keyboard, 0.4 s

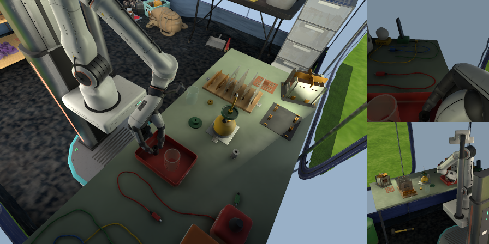R -64 638 355, 28 86 -42, -83 0 -56, 8, tips 22 44 176, 22 83 178, 9 63 92, -14 60 82, -31 59 74. Base. Camera 684, 6 80 60, 100 -7 0

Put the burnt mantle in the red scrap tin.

> a1 w1 z3 thumb -1 -6 1 index -1 7 1
